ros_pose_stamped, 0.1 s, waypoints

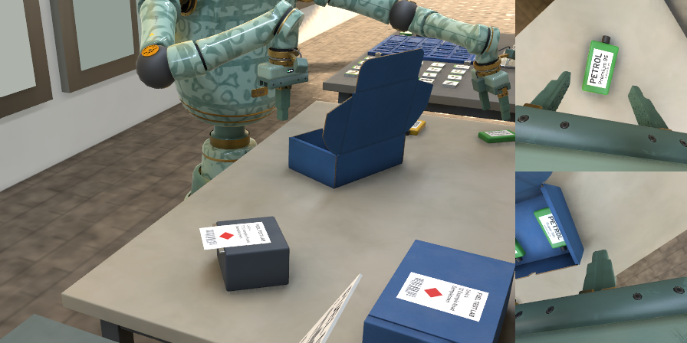R 445 -168 167, 0 0 -100, -3 -100 0, 0. L 602 477 89, 15 31 -94, 90 -44 0, 86. Base. Camera 1435 -1025 589, -72 57 -40, 62 78 0
right_pose: {position: {x: 0.4453, y: -0.1683, z: 0.1674}, orientation: {x: 1.000, y: -0.014, z: 0.000, w: 0.001}}
right_gripper: {position: 0.0000}
left_pose: {position: {x: 0.6021, y: 0.4769, z: 0.0887}, orientation: {x: -0.836, y: -0.522, z: -0.146, w: 0.092}}
left_gripper: {position: 0.0855}
base: {forward: 0.0000, left: 0.0000, turn_left: 0.000}

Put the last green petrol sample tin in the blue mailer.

right_pose: {position: {x: 0.4458, y: -0.1679, z: 0.1671}, orientation: {x: 1.000, y: -0.015, z: 0.002, w: -0.001}}
right_gripper: {position: 0.0003}
left_pose: {position: {x: 0.6075, y: 0.4918, z: 0.0337}, orientation: {x: -0.839, y: -0.517, z: -0.143, w: 0.095}}
left_gripper: {position: 0.0795}
base: {forward: 0.0004, left: 0.0000, turn_left: 0.000}
